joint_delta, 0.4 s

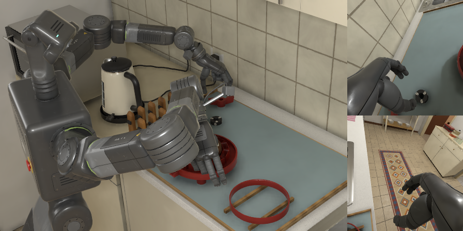R joints 142 53 -127 128 -80 115 -1, 329 -342 277, 26 -11 -96, -39 -92 0, 59, tips 15 10 125, 23 84 125, 6 83 126, -10 40 66, -22 39 59. L joints 99 44 -105 75 104 -46 1, 603 222 153, -6 -8 -99, -87 49 1, 56, tips 15 -11 125, 24 -82 126, 6 -83 125, -10 -40 66, -21 -39 59. Torso joints 378. Base. Camera -188 -1380 1186, 31 79 -53, 91 -40 -7

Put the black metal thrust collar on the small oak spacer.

R499500500500500499500500t500500500m500500500r500500500l501500500 L501502493495497508496499t500500500i500500500m500500500r500500500l500500499 B500500500
